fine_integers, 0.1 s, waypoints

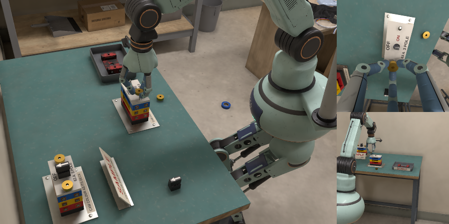R 493 203 130, 1 1 -100, -100 0 -1, 19, tips 0 -18 146, 15 9 147, -15 8 146. Camera 505 1014 796, -9 -73 -68, -100 5 9
49323,20340,13043,-22170,22131,10,1870,0,-1782,14641,1536,885,14676,-1453,781,14632

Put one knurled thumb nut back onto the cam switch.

49228,20259,12837,-22381,21936,16,412,0,-1015,14307,312,219,14053,-353,381,14132
